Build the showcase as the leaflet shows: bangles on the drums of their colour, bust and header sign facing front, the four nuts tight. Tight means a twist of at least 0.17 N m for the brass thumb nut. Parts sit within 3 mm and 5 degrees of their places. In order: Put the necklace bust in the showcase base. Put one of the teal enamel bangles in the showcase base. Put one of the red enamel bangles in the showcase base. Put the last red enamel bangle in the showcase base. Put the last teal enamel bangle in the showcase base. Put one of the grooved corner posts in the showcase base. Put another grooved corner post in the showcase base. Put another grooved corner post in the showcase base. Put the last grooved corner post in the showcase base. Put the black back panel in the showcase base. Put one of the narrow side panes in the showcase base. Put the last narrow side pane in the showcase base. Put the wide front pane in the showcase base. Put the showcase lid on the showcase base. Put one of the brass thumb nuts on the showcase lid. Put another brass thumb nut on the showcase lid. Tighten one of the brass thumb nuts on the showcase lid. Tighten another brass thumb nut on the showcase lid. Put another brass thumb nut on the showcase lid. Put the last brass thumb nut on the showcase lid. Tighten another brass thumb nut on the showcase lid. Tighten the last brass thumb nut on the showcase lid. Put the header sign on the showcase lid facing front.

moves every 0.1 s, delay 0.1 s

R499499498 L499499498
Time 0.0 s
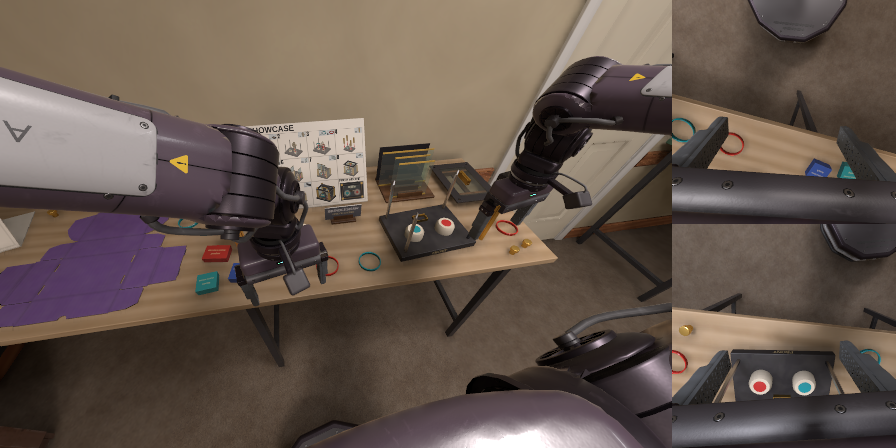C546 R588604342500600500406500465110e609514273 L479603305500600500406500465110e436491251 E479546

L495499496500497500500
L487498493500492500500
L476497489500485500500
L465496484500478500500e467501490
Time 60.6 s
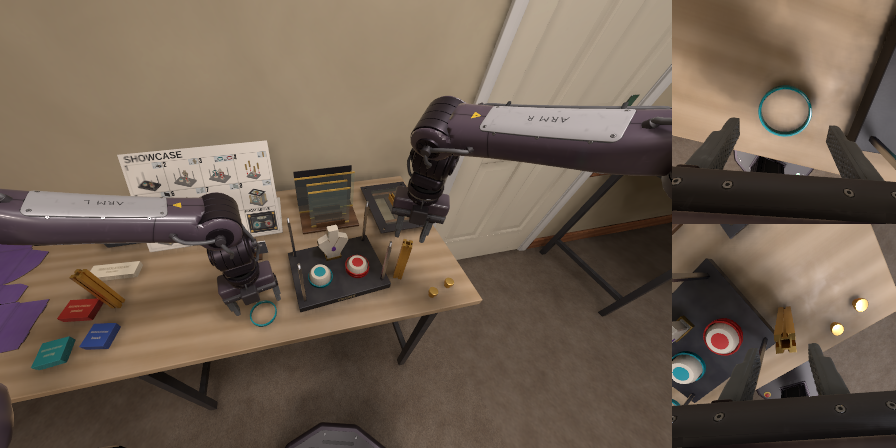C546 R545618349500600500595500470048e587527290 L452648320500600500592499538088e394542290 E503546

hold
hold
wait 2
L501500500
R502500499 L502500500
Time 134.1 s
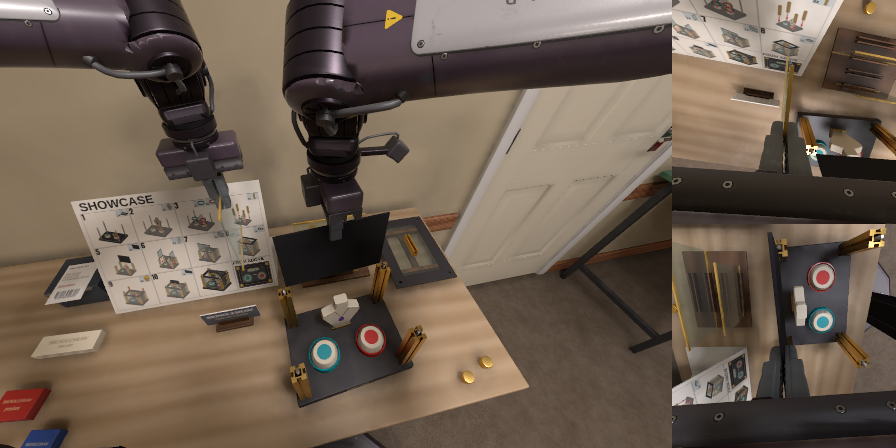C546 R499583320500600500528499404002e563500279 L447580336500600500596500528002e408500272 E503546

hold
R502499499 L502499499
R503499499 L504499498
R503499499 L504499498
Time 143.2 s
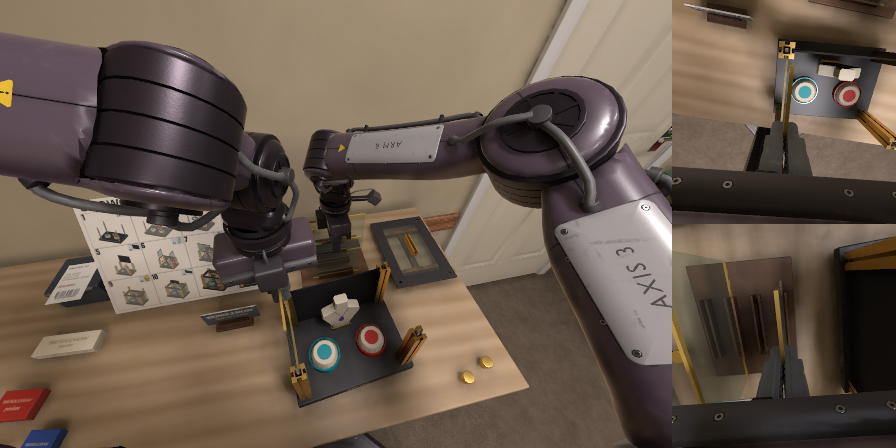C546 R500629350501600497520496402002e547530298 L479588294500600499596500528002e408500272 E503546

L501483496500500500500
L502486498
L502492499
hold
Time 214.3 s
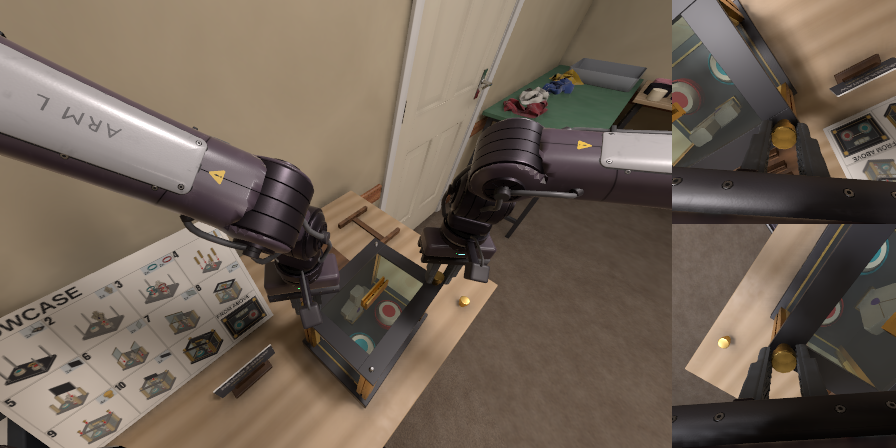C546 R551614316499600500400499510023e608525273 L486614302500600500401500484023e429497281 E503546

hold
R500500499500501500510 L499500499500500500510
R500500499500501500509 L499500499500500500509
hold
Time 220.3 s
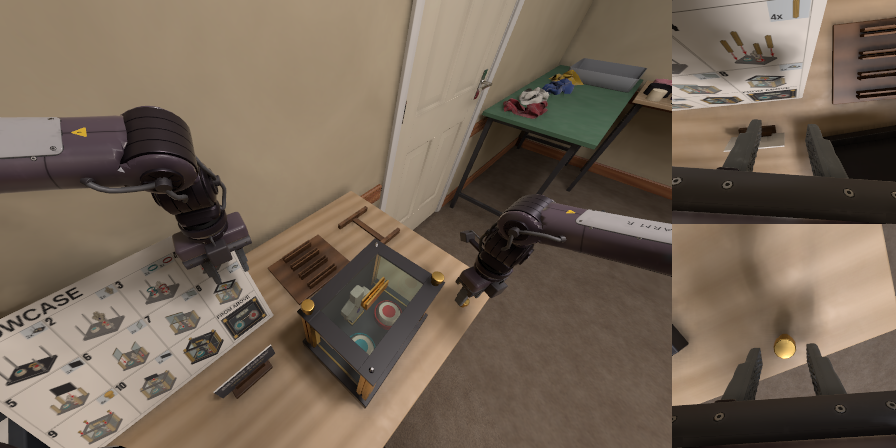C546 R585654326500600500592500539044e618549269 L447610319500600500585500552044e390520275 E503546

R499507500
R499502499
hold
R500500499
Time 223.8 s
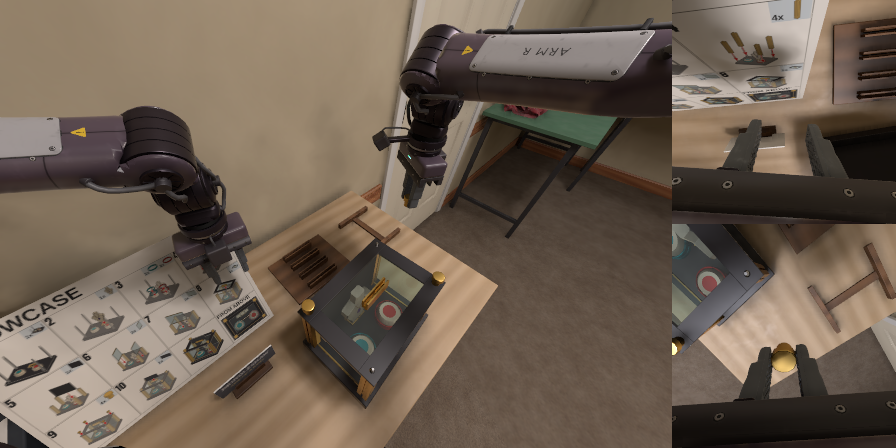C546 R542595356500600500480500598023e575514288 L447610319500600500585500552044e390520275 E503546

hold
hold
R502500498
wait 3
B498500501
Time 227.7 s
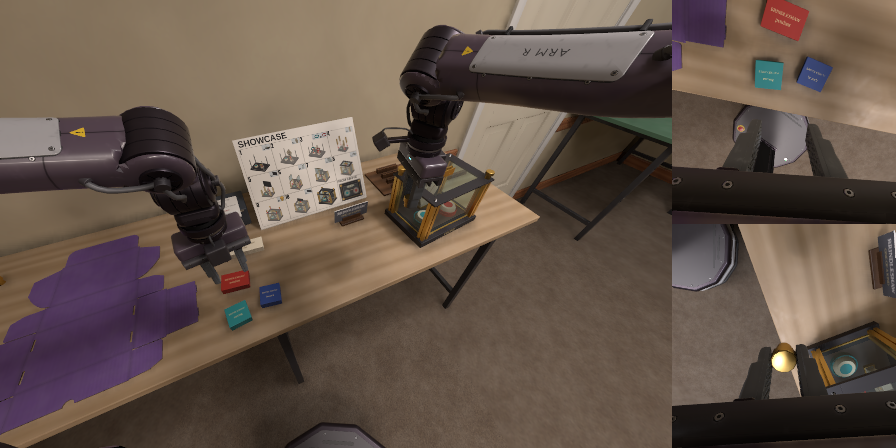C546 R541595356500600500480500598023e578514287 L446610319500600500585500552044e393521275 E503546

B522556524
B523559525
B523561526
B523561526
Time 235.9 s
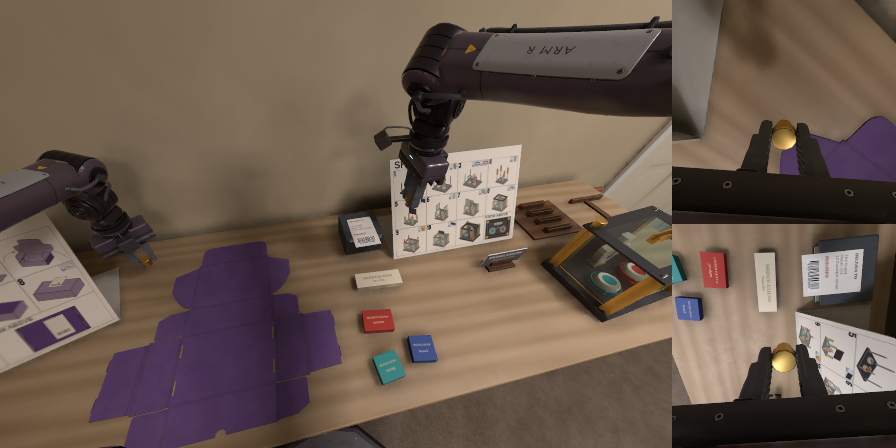C546 R542595355500600500480500598023e576514288 L374641348500600501568500573023e383551278 E503546

L558485481499470499500e495490491
L559487481499470499500e499490497
L559488481499471499500e502493502
L559488480500471500500e505489506
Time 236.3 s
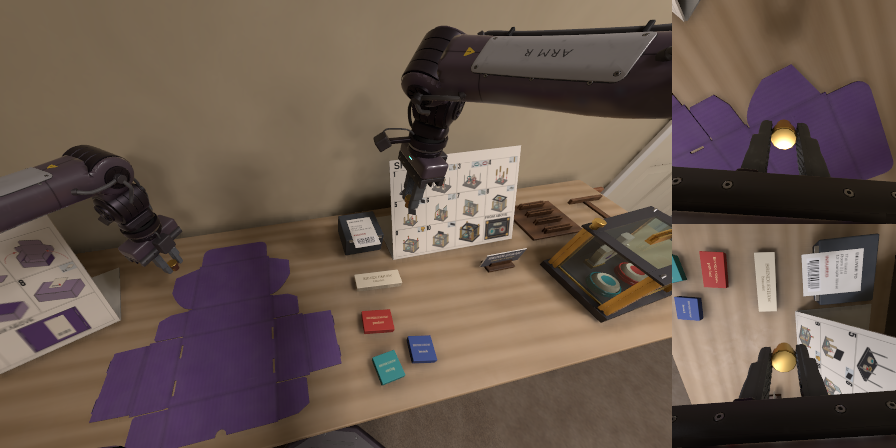C546 R542596356500600500480500598023e576514288 L399636340500600500529500596023e379548271 E503546

L559488480500471500500e507487509
L559487480499470499500e511485514
L559488480499470499500e514487518
L559488481500471499500e519483521
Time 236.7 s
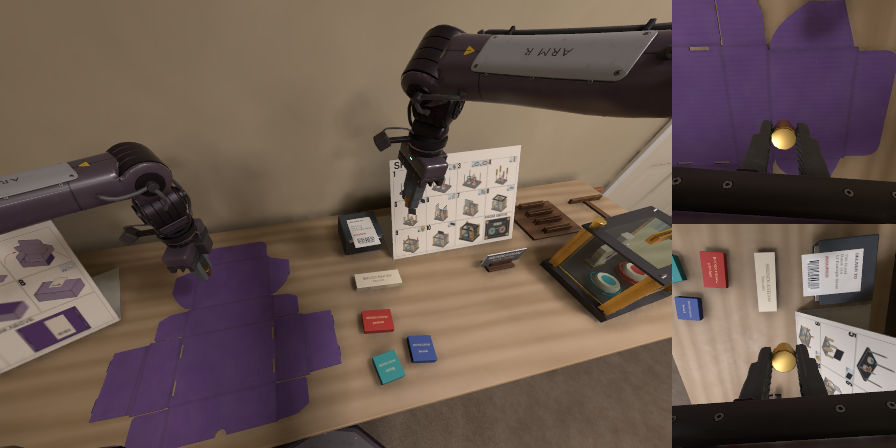C546 R542595356500600500480500598023e576514288 L424630332500600501485499599023e381543274 E503546

L558488481500471499500e522483523
L558487481499470500500e525482525
L558488481499470500500e530483527
L554488482500473499500e532481523
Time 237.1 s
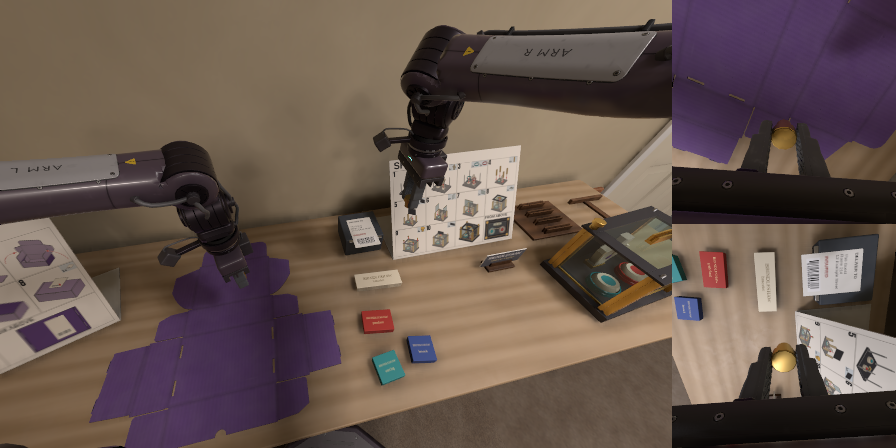C546 R542596356500600500480500598023e575514288 L449625324500600500444499583023e389535283 E503546

L546490484500476499500e530484519
L535492488500482500500
L524494491500487500500
L514496494500492499500
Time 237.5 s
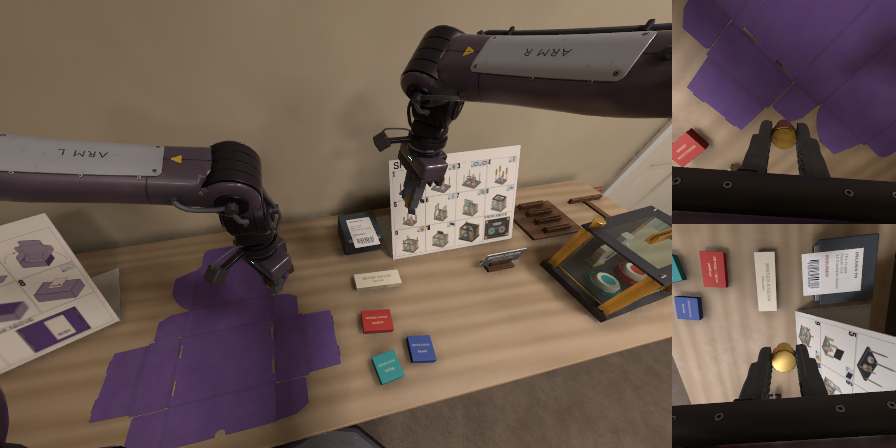C546 R542596356500600500480500598023e575514288 L467622318499600500421499562023e401529291 E503546

L508498497500496499500
L504499498500498500500
hold
hold
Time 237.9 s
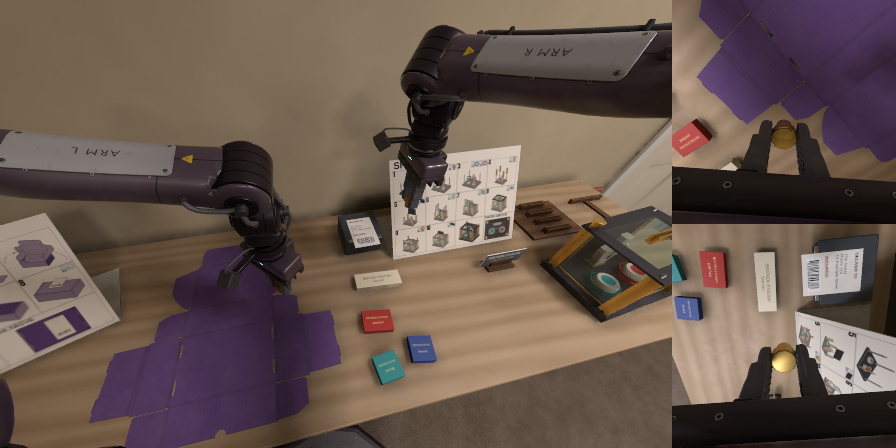C546 R542596356500600500480500598023e575514288 L470621317500600500417500556023e404529293 E503546

hold
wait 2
L498499500
L498500501
hold
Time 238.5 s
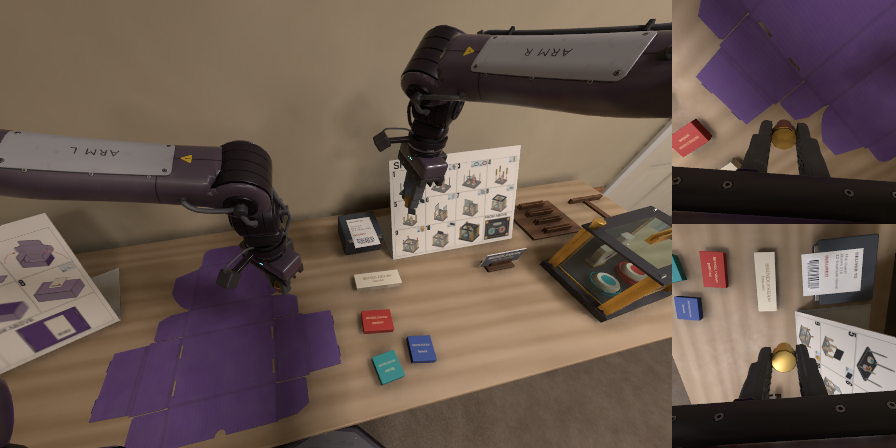C546 R542596356500600500480500598023e575514288 L470621317500600500418500557023e404529293 E503546

hold
hold
B500499500
B500495500
B501489500
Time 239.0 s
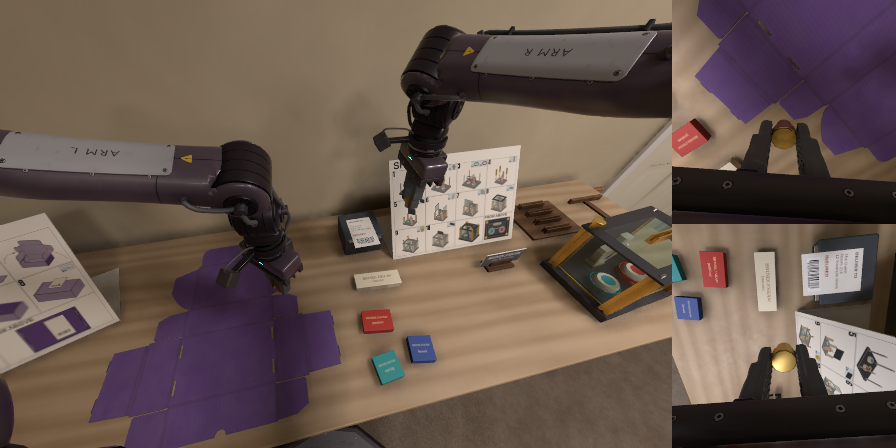C546 R542596356500600500480500598023e575514288 L470621317500600500418500557023e404529293 E503546

B501482500
B502476500
B502471500
B502466500
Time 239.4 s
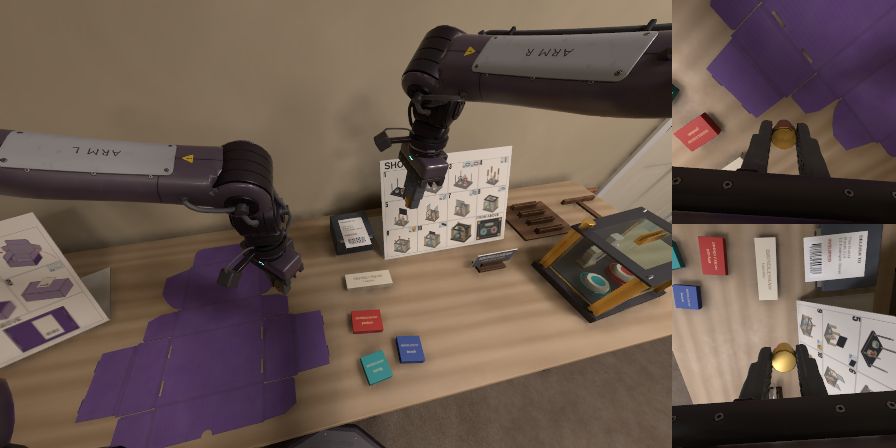C546 R542596356500600500480500598023e575514288 L470621317500600500418500557023e404529293 E503546

B502461500
B503457499
B504453499
B504448500
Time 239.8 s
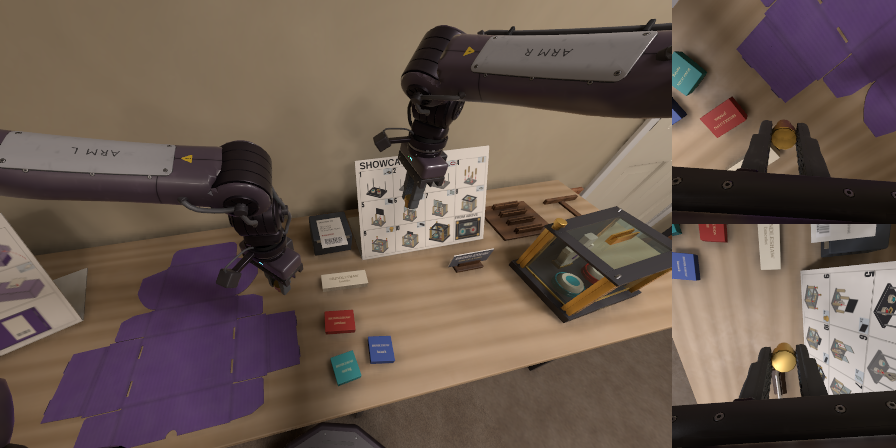C546 R542595356500600500480500598023e573514288 L470621317500600500418500557023e402529293 E503546

B504444500
B504441499
B504438499
B504436500
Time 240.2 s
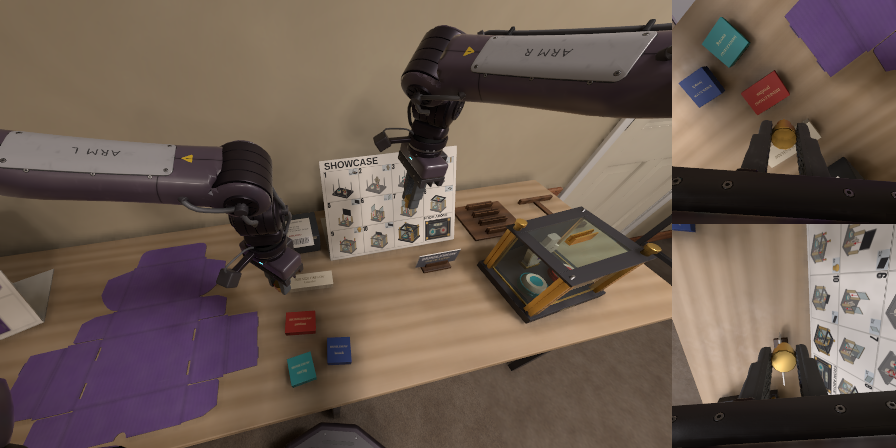C546 R542596356500600500480500598023e572514288 L470621317500600500418500557023e401529293 E503546

B504434500
B504432500
B505431499
B505431499
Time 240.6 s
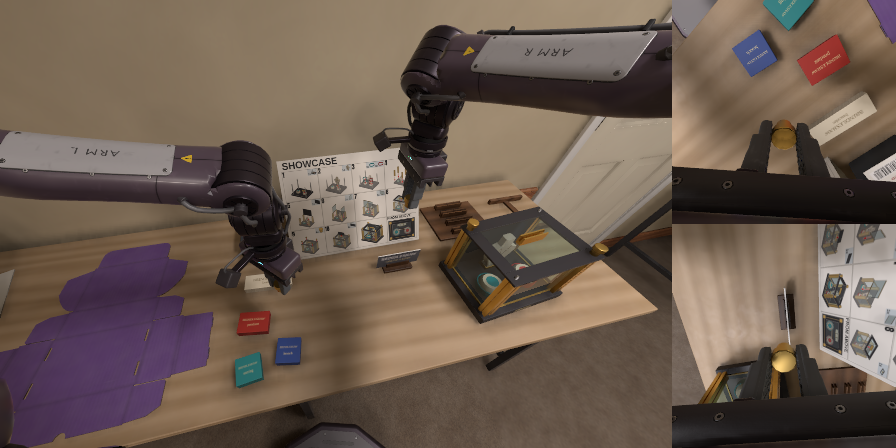C546 R542596356500600500480500598023e572514288 L470621317500600500418500557023e400529293 E503546

B505431499
B505431500
B505432500
B504434500
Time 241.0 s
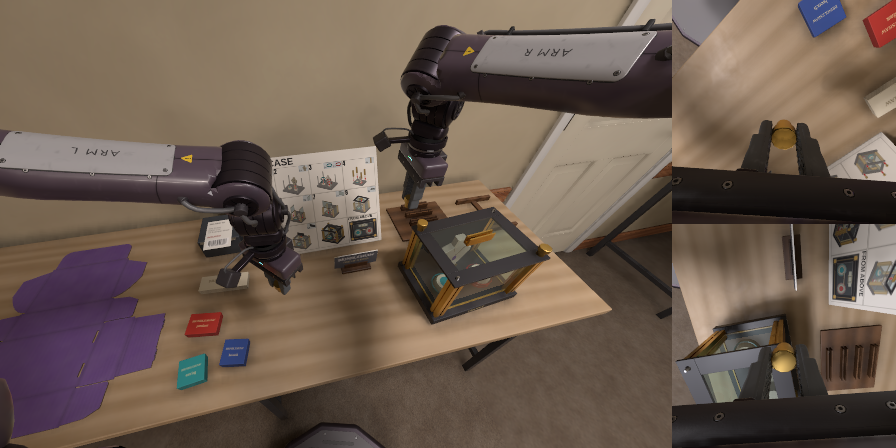C546 R542596356500600500480500598023e571514288 L470621317500600500418500557023e400529293 E503546

B504436499
B504439499
B504442500
B504445500
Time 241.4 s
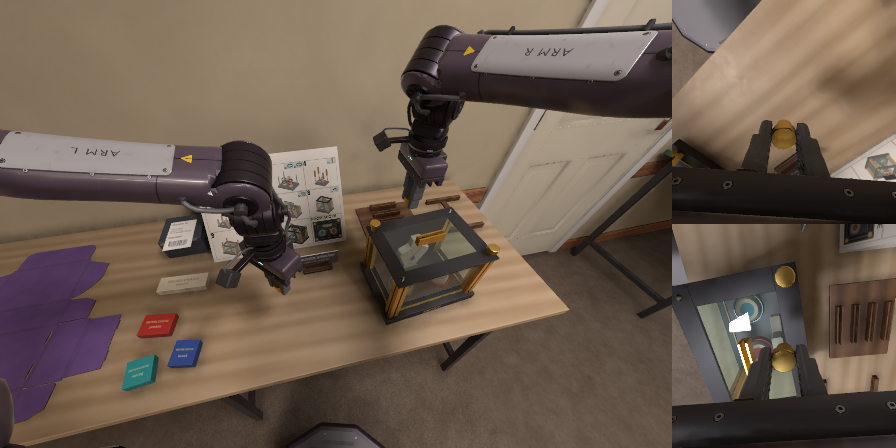C546 R542596356500600500480500598023e572514288 L470621317500600500418500557023e400529293 E503546

B503448500
B503453500
B503458500
B503462499
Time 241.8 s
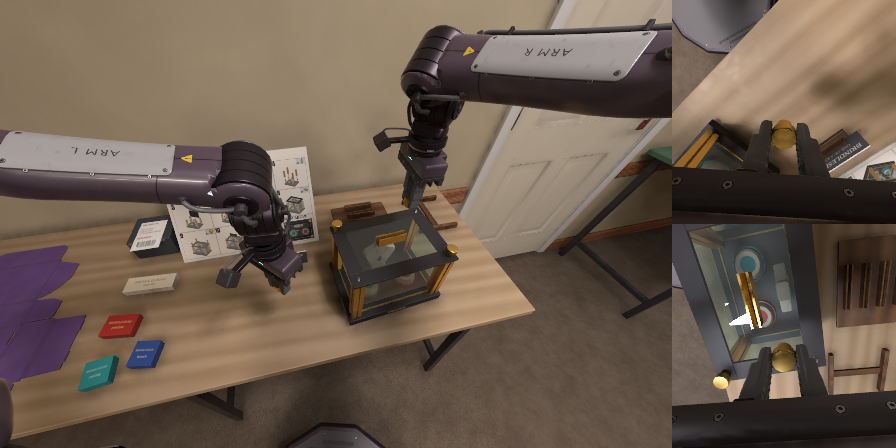C546 R542596356500600500480500598023e572514288 L469621317500600500418499557023e401529293 E503546

B502467499
B502472500
B501478500
B501484500
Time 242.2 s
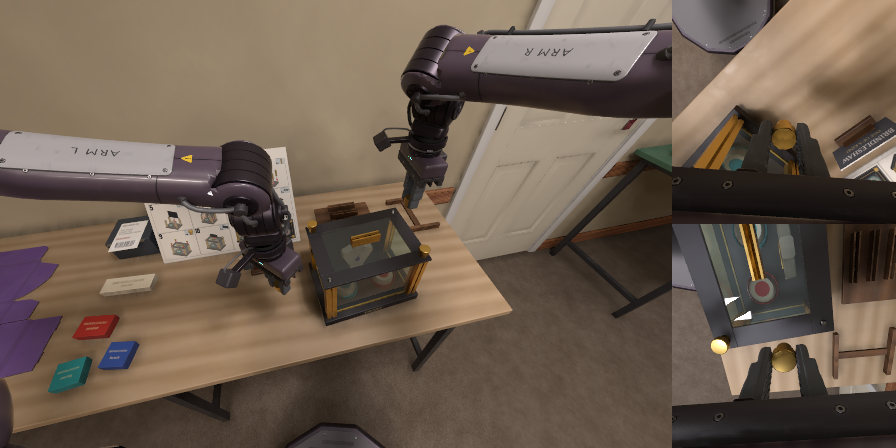C546 R542596356500600500480500598023e573514288 L470621317500600500418499557023e402529293 E503546

B501490500
hold
hold
hold
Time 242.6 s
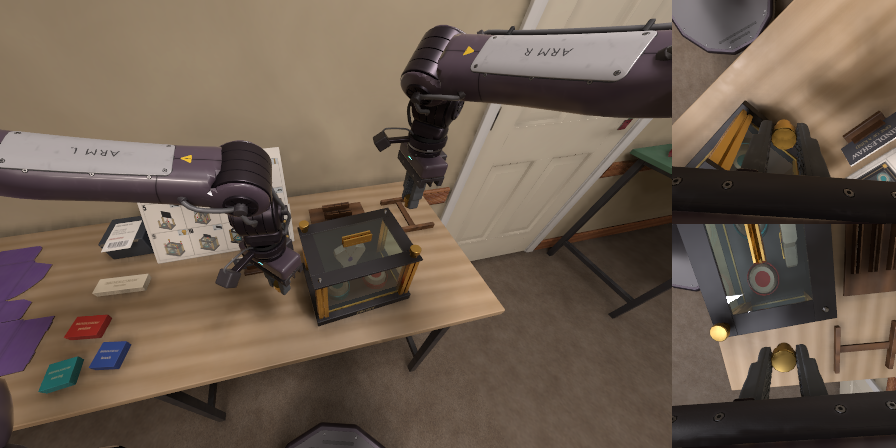C546 R541596356500600500480500598023e574514288 L469621317500600500418499557023e403529293 E503546

hold
hold
hold
R497505505500498500500 L502486499e504486496
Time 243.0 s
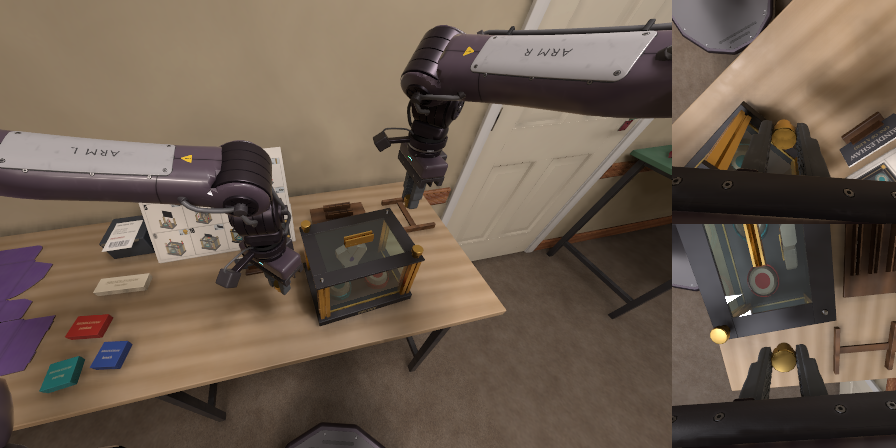C546 R542596356500600500480500598023e575514288 L470621317500600500418500557023e404529293 E503546

R492511513500496500500 L504473499e506477493
R487518520500494500500 L513466499500499500500e514473494
R485522524501492500500 L522466499e522473497
R488520522501493500500 L525477500500499500500e523481502
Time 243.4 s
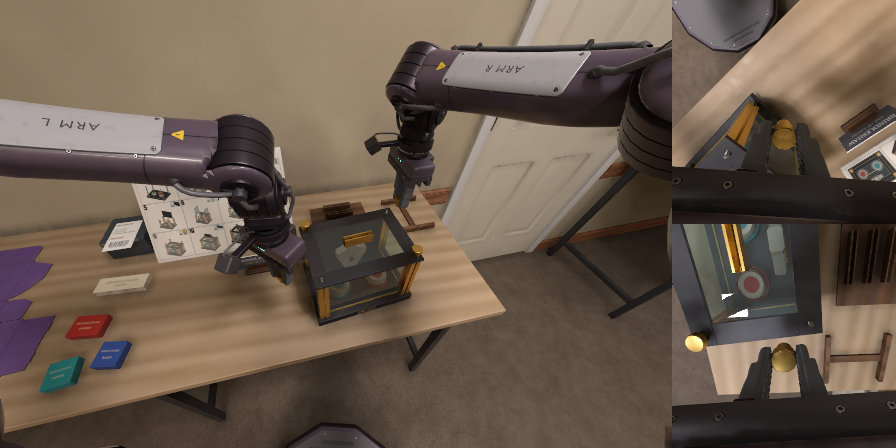C546 R538602363500600499473501596023e568518292 L474610317500600501417500556023e407520290 E503546

R492515515501495500500 L523489500
R495510508 L520497499500499500500
R498507502 L520499499500499500500
R500504499 L524501499
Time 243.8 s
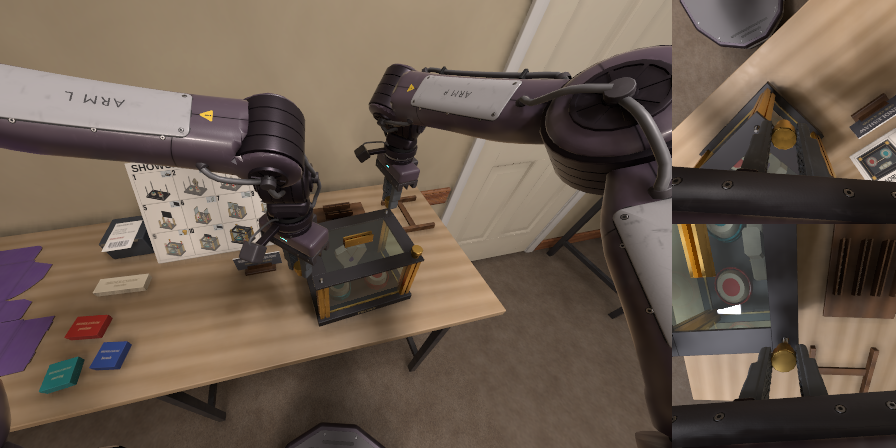C546 R534608369500600500467500595023e559525296 L483606317500600500416500555023e415515291 E503546

R500504498 L527504499500499500500
L520505499
L510506499
L503505499
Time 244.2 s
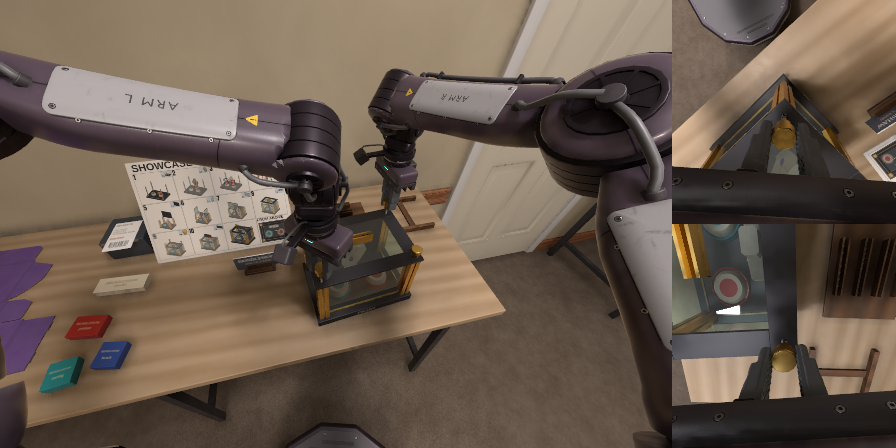C546 R534610369500600500467500595023e558526297 L492608318499600500416499554023e424516296 E503546

R499499497500499500500 L500504499
R500499497
hold
hold
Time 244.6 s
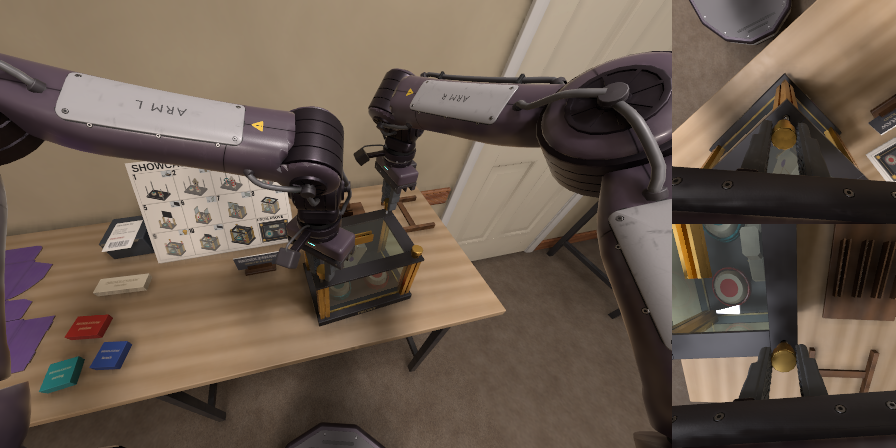C546 R534610369500600500467500594023e559526297 L493609318500600500416500554023e425517297 E503546

hold
hold
hold
R499499498
hold
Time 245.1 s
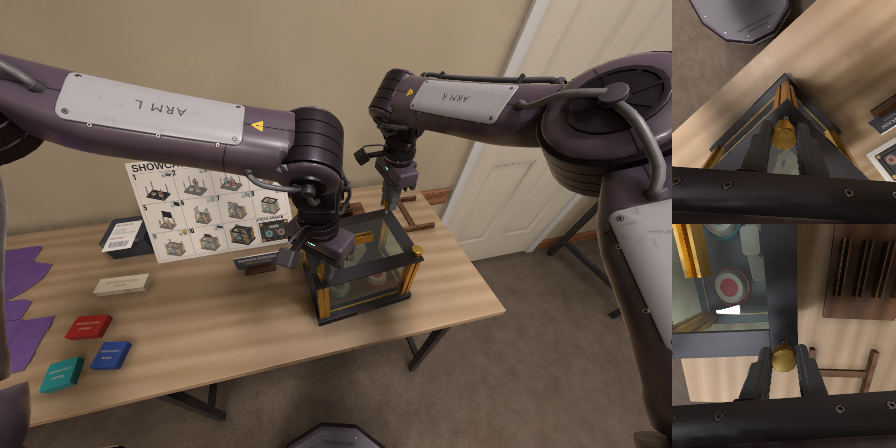C546 R534610369500600500467500594023e559526297 L493609318500600500416500554023e425517297 E503546

hold
hold
R500503498 L498505498
R500508498 L497509498
R501508498 L497509499e501503502
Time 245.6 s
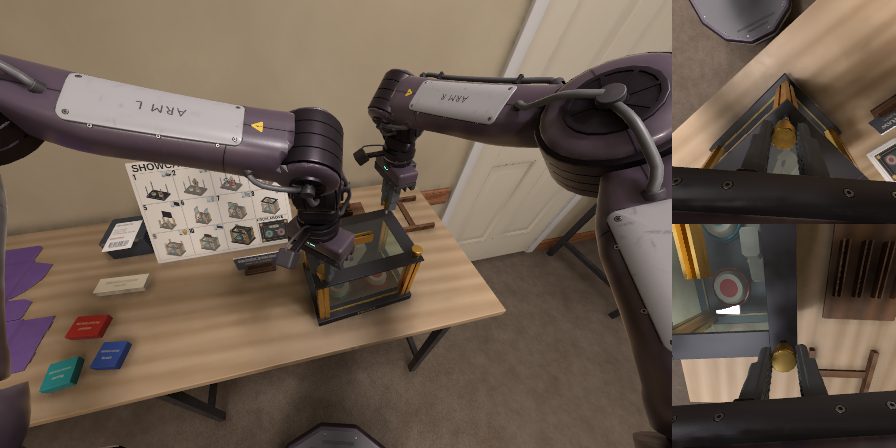C546 R534610369500600500467500594023e558526297 L493610318500600500416500554023e425517297 E503546

R501505498 L499506499e502501501
L500503499
R500500498
hold
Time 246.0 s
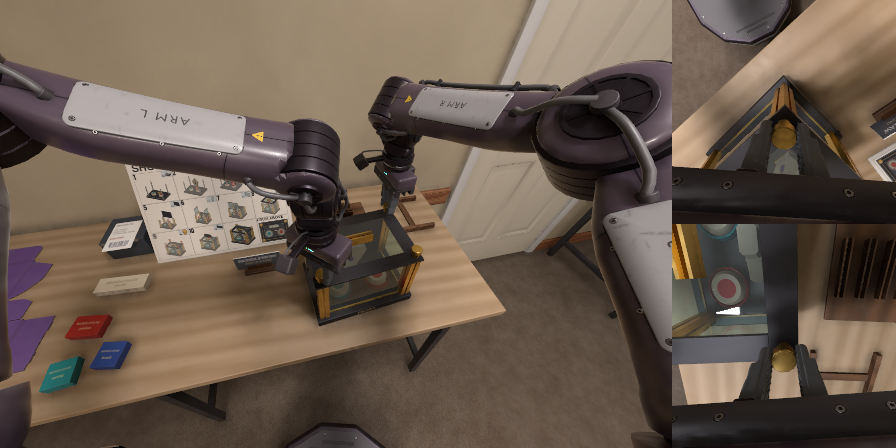C546 R534613370500600500467500594023e559527298 L492613318500600500416500554023e425518297 E503546

hold
R500500498500525500500 L500501499500524500500
R500500497500550500500 L500501499500549500500e505492497
R500500497500558501500 L500501499500558500500
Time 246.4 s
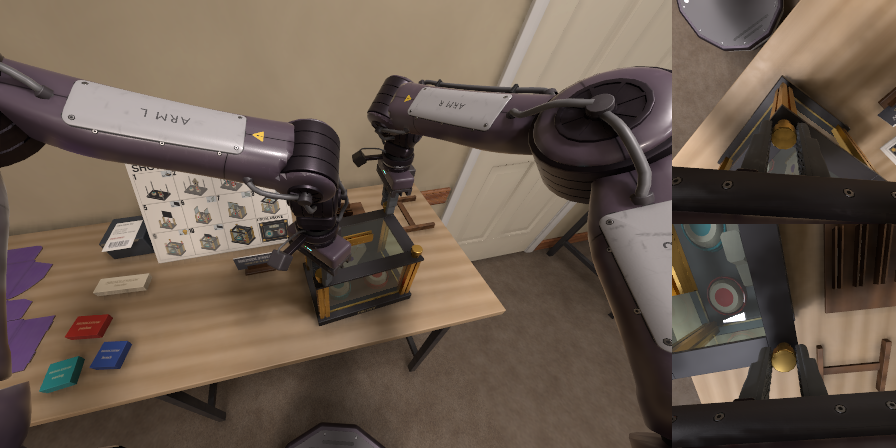C546 R534613370500600500492500600023e559528298 L492613318500600500431500573023e425518297 E503546

R500500497500559501500 L500501499500559500500e507489495
R500500497500559500500e497506502 L500501499500559500500
R500500497500559500500e495501501 L500501499500559500500
R500500497500559500500e495501501 L500501498500560500500
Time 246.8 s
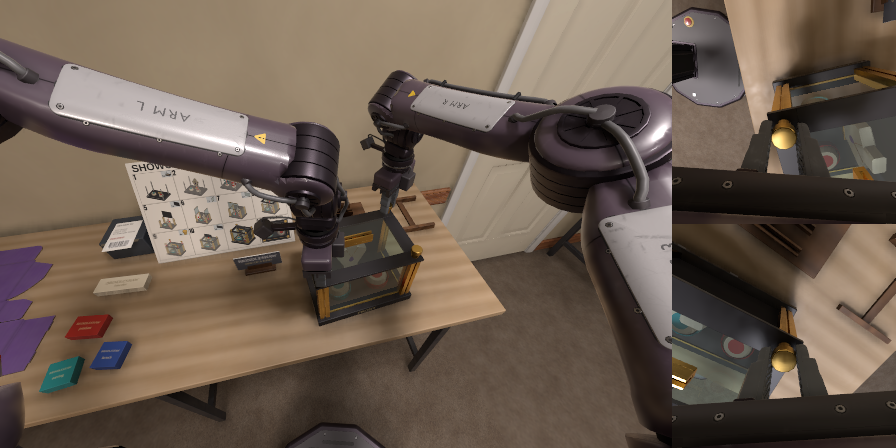C546 R534613369500600500579500561023e561532299 L492613318500600500523500597023e428511294 E503546

R499500497500559500500e495502501 L500501498500560500500
R499500497500558500500e495502501 L500501498500559500500
R499500497500558500500e494503501 L500501498500559500500
R499500497499558500500e493504501 L500501498500559500500
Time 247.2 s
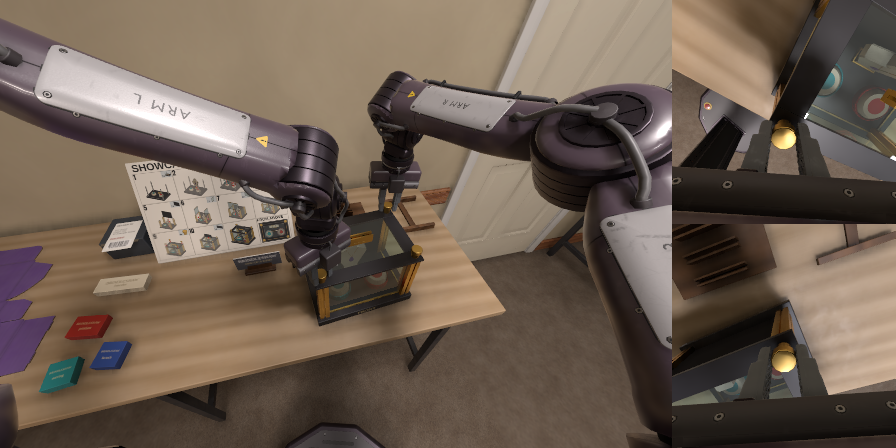C546 R534613369500600500599500488023e560532299 L492613318500600500585500553023e430507291 E503546

R499500497500559501500e494504503 L500501498500560500500
R499500497500559500500e495504502 L499501498500560500500e507496498
R499500497500559500500e495503501 L499501498500559500500
R499500498500558500500e494503501 L499501498500559500500e503502502
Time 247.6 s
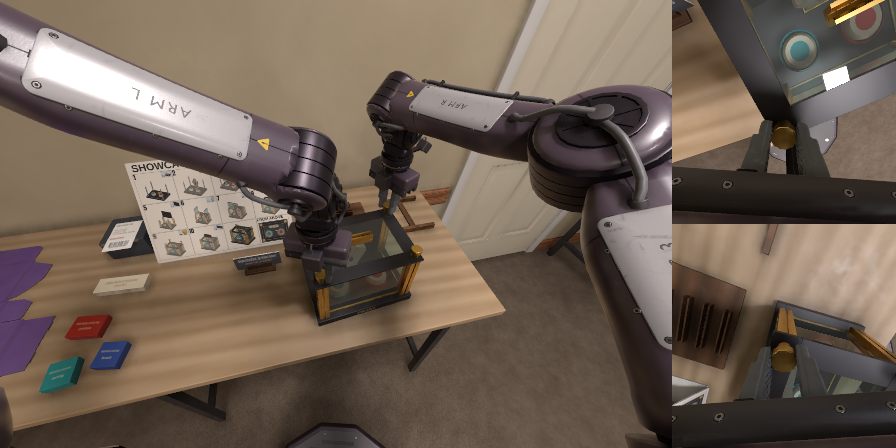C546 R533613369500600500552500415023e560532299 L492613318500600500594500466023e433502287 E503546

R499500498500558501500e494504501 L499501498500559500500e500505505
R499500498500559501500e495504501 L499501498500559500500e502502503
R499500498500559500500e494505502 L499501498500559500500e502503503
R500500498500559500500e494505502 L499501498500559500500e503502502
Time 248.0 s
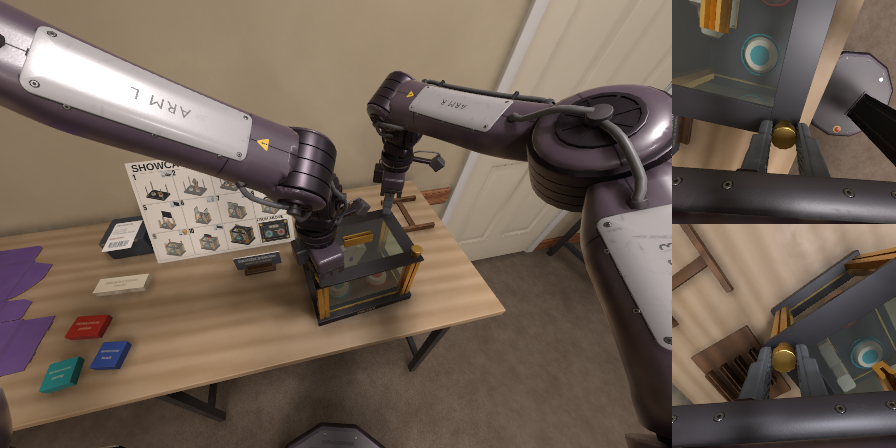C546 R533613370500600500457500410023e559532299 L492613318500600501523500403023e433502287 E503546

R500500498500559500500e495504501 L499501498500559500500e502502502
R500500498500558500500e495503501 L499501499500559501500e501505504
R500500498500558500500e495502501 L499501499500559501500
R500500498500559500500e495503501 L499501499500559500500e508495497
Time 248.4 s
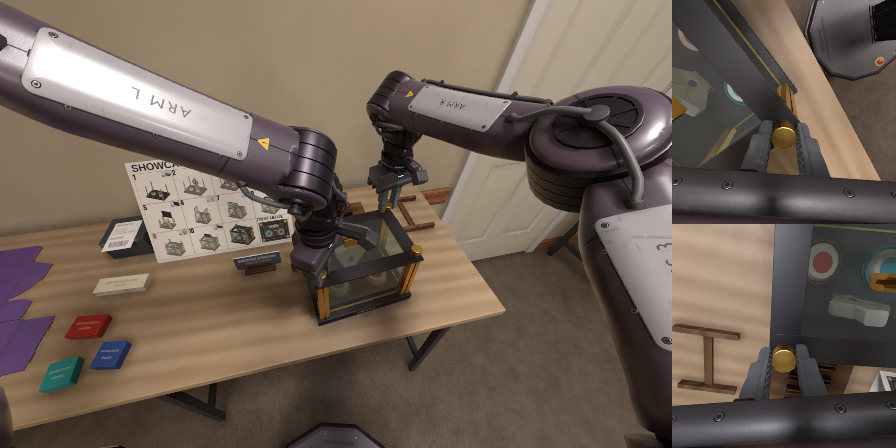C546 R533613370500600500406500466023e559532299 L492613318500600500448500415023e433502287 E503546

R500500498500556501510 L499501499500556500510
R500500498500541500509 L499501499500541500509
R500500498500524500500 L499501499500524500500
R500500498500510501500 L499501499500510500500
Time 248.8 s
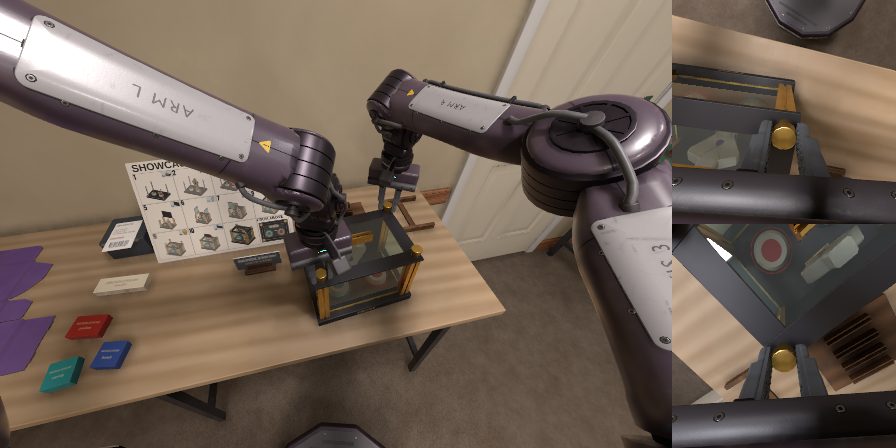C546 R533613370501600500406500535023e559534300 L492613318500600500405500470024e436499285 E503546

R500500498500503501500
R500499498
hold
hold
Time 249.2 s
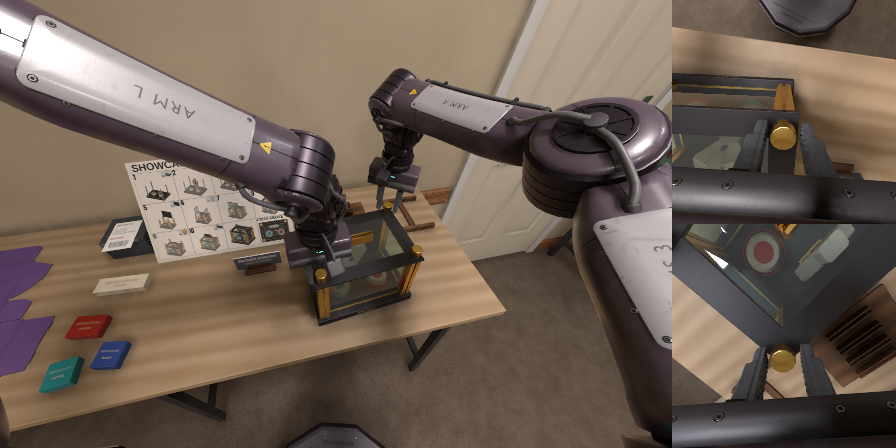C546 R533613370499600500409500540032e560535300 L492614318500600500403500475032e437499284 E503546

hold
hold
R500500498500476500500e493496499 L500499499500476500500
R500500498500452499500 L500499499500452500500
R500499497500443499500 L500499499500443500500
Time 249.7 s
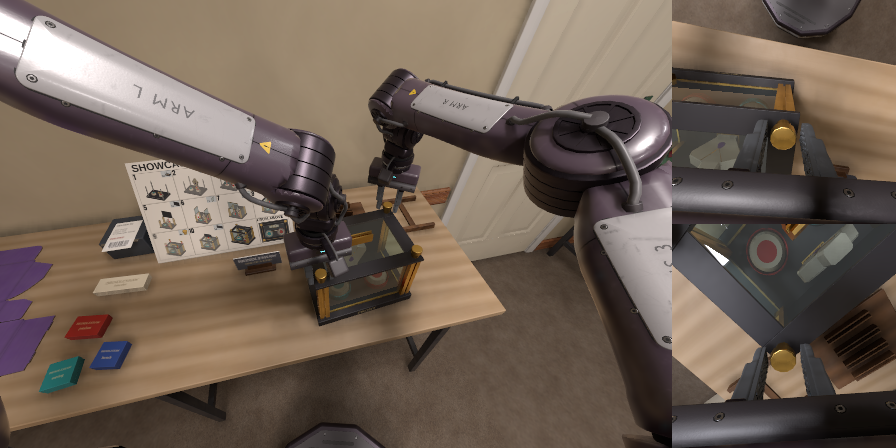C546 R533613370499600500404499527032e560533299 L492613318500600500408500461032e436500285 E503546

R500499497500443500500 L500500499500443500500
R500499498500443501500 L500500499500443500500e494512510
R500499498500442500500e496496498 L500500499500443501500
R501500497500443500500e497501500 L500499499500443501500
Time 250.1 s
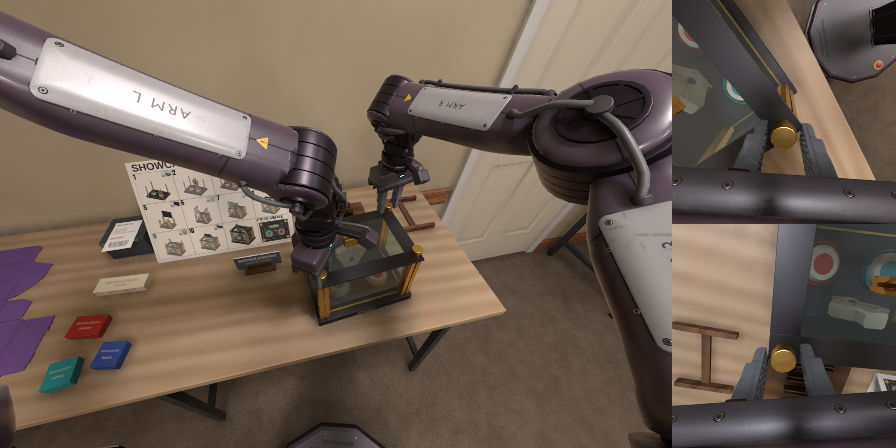C546 R534613370500600500417500444032e559528298 L492613318500600500470500405032e432505289 E503546

R501500498500443500500e496505502 L501499498501443500500
R500500498500443500500 L500500499501442500500
R499500498500443500500e498503500 L500500499500442500500
R500499498501442500500e498505502 L500499499500443500500
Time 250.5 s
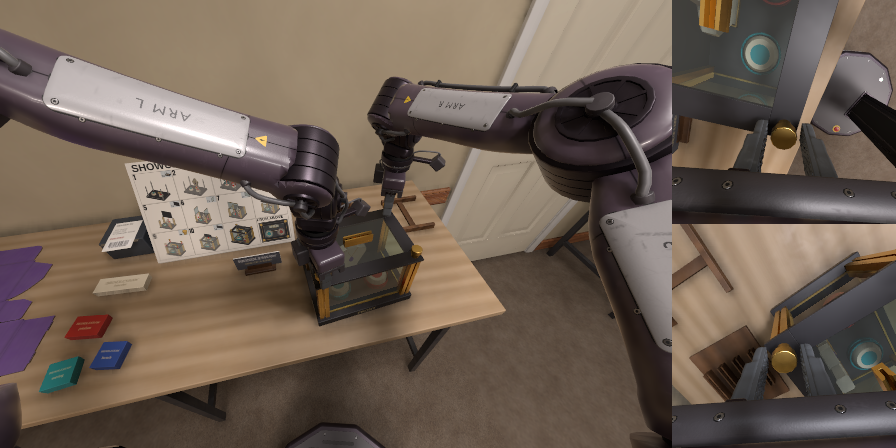C546 R534613369500600500500500400032e559527297 L492614318500600500563500422032e428512294 E503546

R501499498500442500500e497506502 L500499499500443500500
R501499498500443500500 L500500498500443500500
R500500498500443500500e496503501 L500500498500442500500
R500499498500443500500e497506502 L500500499500443501500
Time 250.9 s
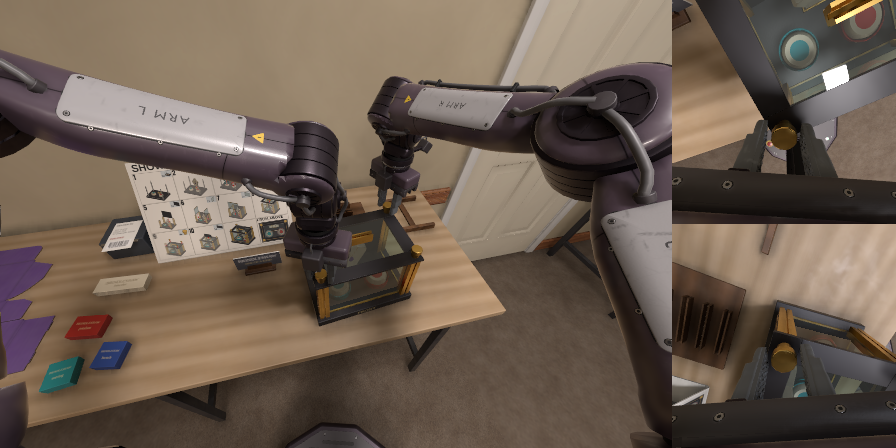C546 R534613369500600500570500428032e559527297 L492613318500600500599500487032e425516296 E503546

R500500498500443500500e497506502 L500499499500443501500
R500500498500443500500e496504501 L500499499501443500500e499508504
R501499498500442500500e496502501 L500499499501442500500e501500500
R500499498500442500500e496503501 L500500498500443500500
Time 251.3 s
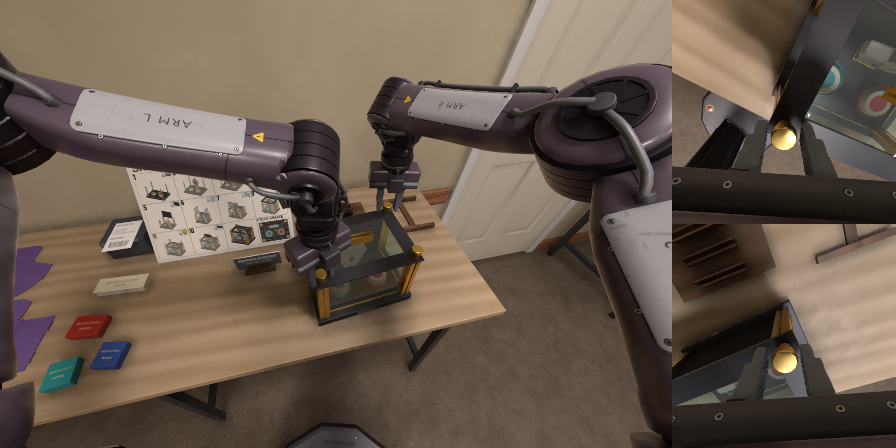C546 R533613369500600500600500507032e559528298 L492613318500600500574500567032e424521298 E503546

R500499497500443500500e496503501 L500500498500443500500e503499500
R500500498500443500500e496504502 L500500499500442500500e502499500
R501499498500443500500e496504501 L500499499500443500500e501502501
R501500498500442500500e496504502 L500499499500443500500e501501501
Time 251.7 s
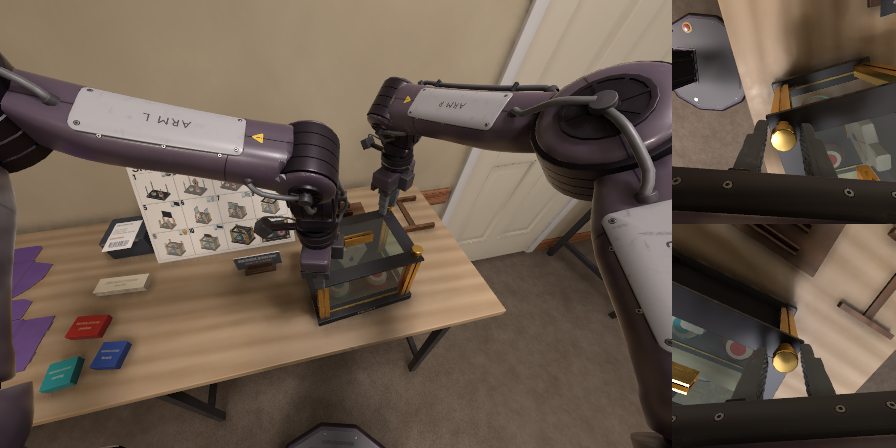C546 R534613369500600500550500587032e559528298 L492614318500600500485500599032e424520298 E503546

R500500498500445500484 L500499499500445500484
R500499498500460500500e495501500 L501499499500460500500e500505503
R500499498500477500500 L500500498500477500500
R500499498500490501500 L500499498500489500500
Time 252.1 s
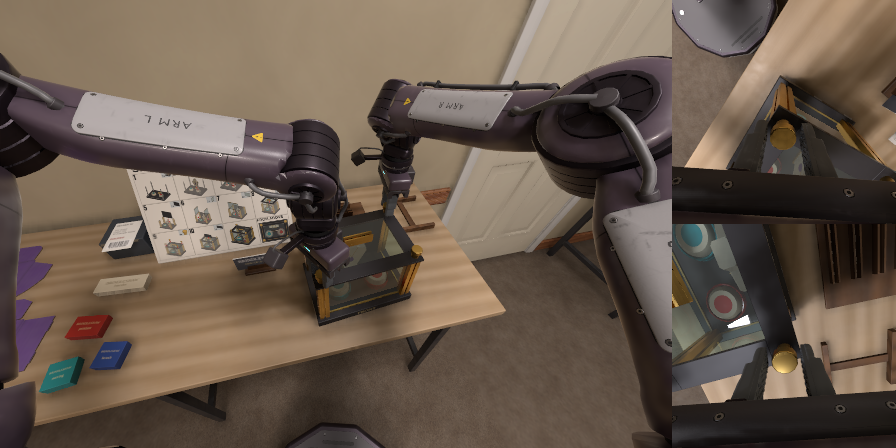C546 R534613369501600500487500599027e559527297 L492613318500600500428500570032e424521299 E503546

hold
hold
R500499498500500500492
L500499499500500500492
hold
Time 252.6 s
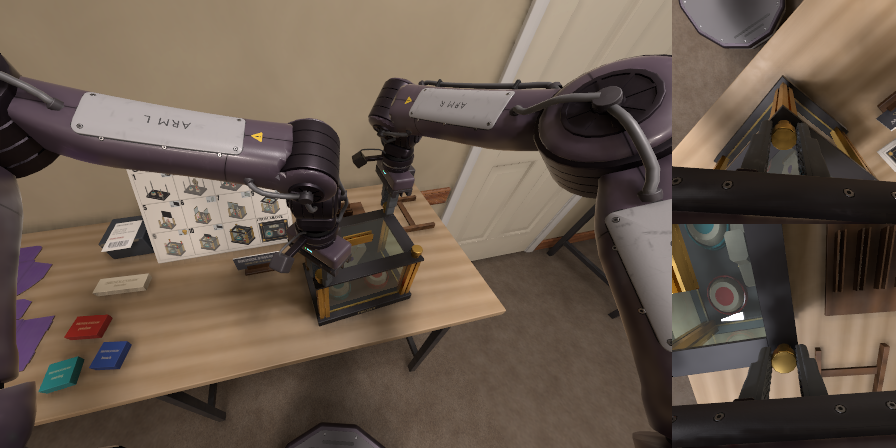C546 R533613369500600500477500597023e559526297 L492613318500600500422500562023e424522299 E503546

hold
R500499498500524500500 L500499499500525500500
R500499498500548500500 L500500499500549500500e505490497
R500499498500557500500 L500500499500557500500
R501499498500558500500 L500500499500557500500
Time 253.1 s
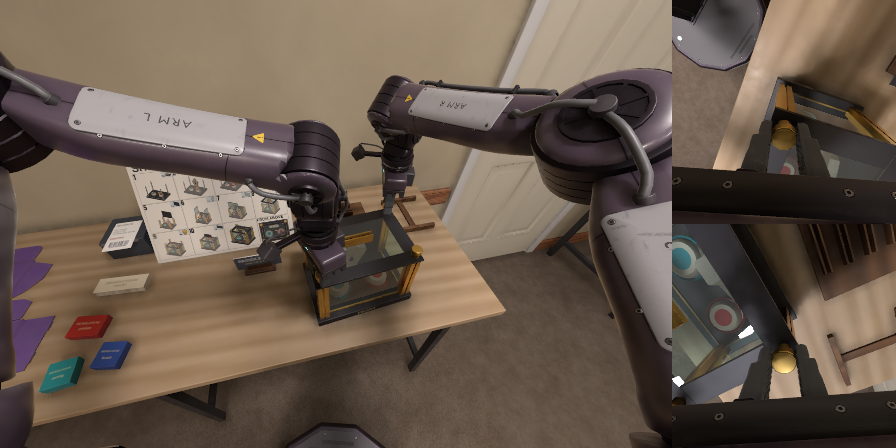C546 R533613369500600500523500597023e559529298 L492614318500600500458500591023e424520298 E503546

R501499498500557500500e496510503 L500500499500557500500e506489495
R500499497500557500500e495504501 L500500499500557500500
R500499497500557500500e495503501 L500500499500558500500
R500500497500558500500e496503501 L500500499500558500500
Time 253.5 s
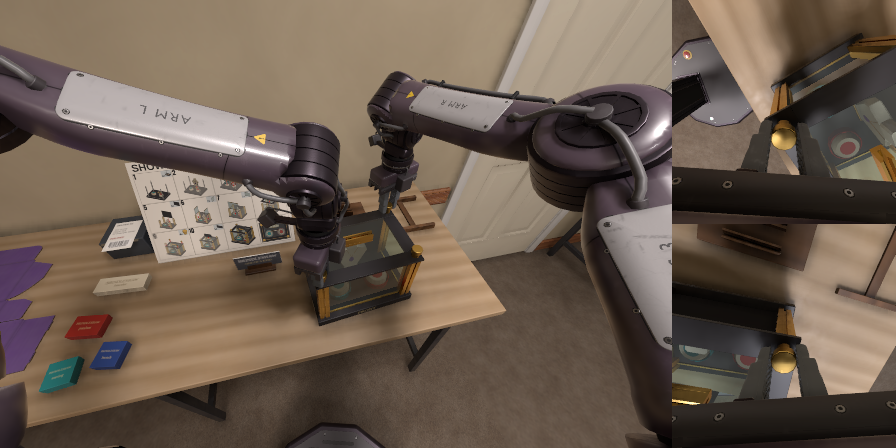C546 R534613370500600500589500545023e560532299 L492613318500600500542500591023e427514295 E503546

R500500497500558500500e495502501 L500500499500557500500
R500500497500557500500e495503501 L500500499500557500500
R500500497500557500500e495505502 L500500499500558500500
R500500497500557500500e494504502 L500500499500558500500
